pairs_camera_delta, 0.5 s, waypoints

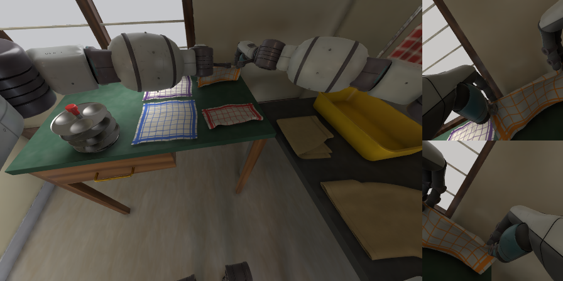R 139 -391 728, -14 11 98, -17 -98 8, 0, tips 19 55 152, 29 71 156, 6 70 152. L -46 -360 703, -7 9 99, 17 98 -8, 0, tips 24 -56 150, 30 -75 153, 5 -62 154. Base. Head -12 52. Camera 1230, 0 -62 -78

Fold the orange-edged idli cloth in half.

R: position x=+8 y=+44 z=-6 rotation rx=-0.4 ry=+0.0 rz=-0.2 thumb thumb_x=+4 thumb_y=+18 thumb_z=-7 index index_x=+0 index_y=-17 index_z=-6 middle middle_x=+0 middle_y=-1 middle_z=+0 | L: position x=+8 y=+43 z=-7 rotation rx=-0.4 ry=-0.2 rz=+0.2 thumb thumb_x=+0 thumb_y=-11 thumb_z=-5 index index_x=+0 index_y=+8 index_z=-3 middle middle_x=+1 middle_y=+5 middle_z=-3 | base forward=+0 left=+0 turn_left=+0.0
